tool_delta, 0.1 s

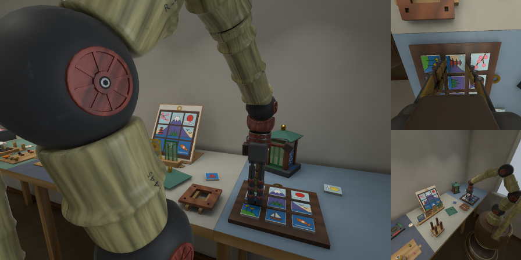R 190 352 574, 1 100 1, 39 -1 92, 51. Base. Camera 1210, 0 24 97, 100 2 0

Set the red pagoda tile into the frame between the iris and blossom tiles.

R500500505500500500491 B500500500
